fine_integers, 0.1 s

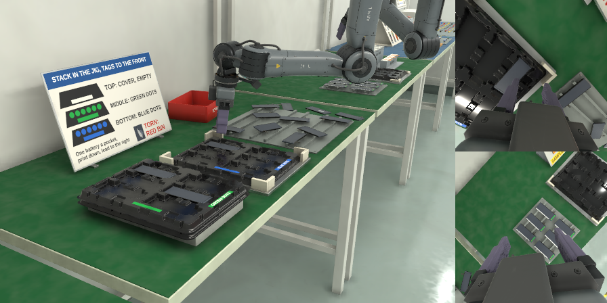R 428 -459 228, 41 -23 -88, -46 -89 2, 94. L 347 460 58, 10 3 -99, 67 -74 4, 50. Base. Camera -527 1456 481, 61 -71 -36, -76 -65 1
42754,-45873,22782,28400,-6914,7100,9400,34665,46022,5825,29187,11351,1663,4972,0,0,0

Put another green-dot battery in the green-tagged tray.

42751,-45865,22781,28409,-6913,7099,9400,36187,41154,5723,28716,12202,1879,4972,-2,0,0
